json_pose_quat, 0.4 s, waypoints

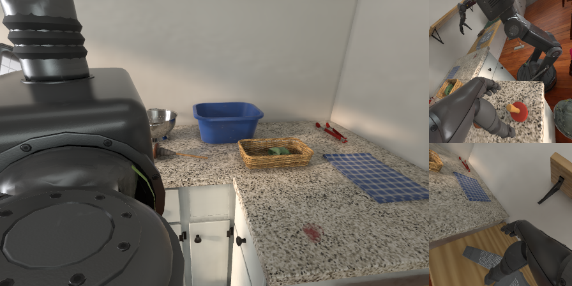R 516 -277 193, 17 5 -98, 94 28 18, 96, tips 15 -12 123, 21 106 124, 4 106 125, -13 107 122, -28 104 102. L -1 584 126, 0 0 -100, -42 91 0, 91, tips 15 6 124, 21 -100 125, 4 -100 125, -13 -100 122, -28 -99 105. Base. Camera 51 -302 471, 35 84 -41, 92 -38 1
{"right": {"position": [0.516, -0.277, 0.193], "rotation": [0.053, 0.595, 0.799, 0.070], "gripper": 0.096, "thumb": [0.015, -0.012, 0.123], "index": [0.021, 0.106, 0.124], "middle": [0.004, 0.106, 0.125], "ring": [-0.013, 0.107, 0.122], "little": [-0.028, 0.104, 0.102]}, "left": {"position": [-0.001, 0.584, 0.126], "rotation": [0.000, 0.215, -0.977, 0.000], "gripper": 0.091, "thumb": [0.015, 0.006, 0.124], "index": [0.021, -0.100, 0.125], "middle": [0.004, -0.100, 0.125], "ring": [-0.013, -0.100, 0.122], "little": [-0.028, -0.099, 0.105]}, "base": [0.000, 0.000, 0.000]}

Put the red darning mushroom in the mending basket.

{"left": {"position": [0.005, 0.585, 0.023], "gripper": 0.090}}
